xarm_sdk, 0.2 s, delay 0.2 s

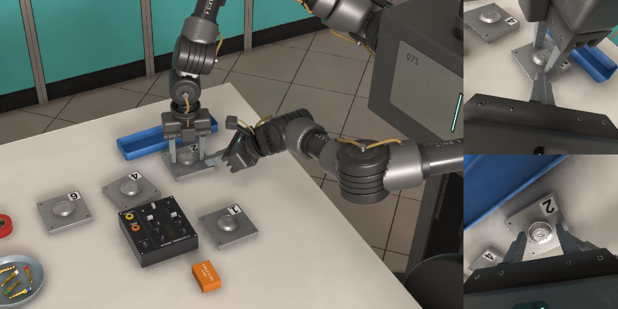R 522 -365 29, 0 0 -100, -91 41 0, 57. L 485 -317 29, 47 -65 -60, -81 -59 0, 0. Camera 1250 864 1230, -44 -63 -64, -82 57 1
right.set_servo_cartesian([521.6, -365.3, 29.3, -179.9, 0.0, -114.2])
right.set_gripper_position(438)
left.set_servo_cartesian([485.0, -316.9, 28.9, 179.7, -53.3, -53.6])
left.set_gripper_position(0)

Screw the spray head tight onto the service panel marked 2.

right.set_servo_cartesian([523.4, -366.3, 27.9, -179.8, 0.0, -114.2])
right.set_gripper_position(291)
left.set_servo_cartesian([486.4, -316.5, 18.9, 179.9, -52.0, -53.9])
left.set_gripper_position(11)
